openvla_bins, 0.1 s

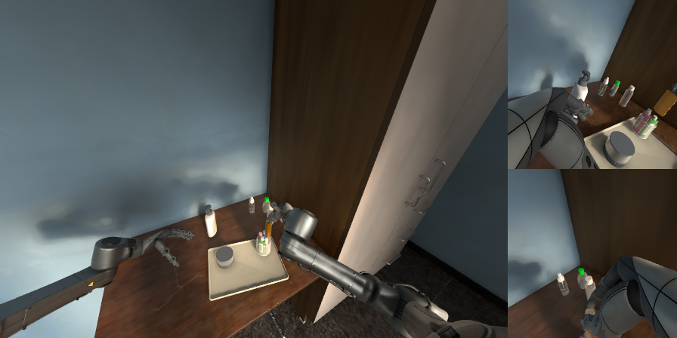R 68 201 718, -56 49 66, 52 -41 75, 2, tips 16 37 134, 18 62 135, 7 49 68, -11 46 60. L -274 311 677, 81 54 20, -10 48 -87, 104, tips 9 10 133, 25 -112 135, 6 -113 135, -11 -113 131. Base. Camera 743, 0 -88 -48

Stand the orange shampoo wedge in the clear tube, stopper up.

128 129 129 128 130 127 0 128 128 128 128 128 128 128 128 128 128 128 128 128 128 128 128 128 128 255 128 128 128 128 128 128 128 128 128 128 128 128 128 128 128
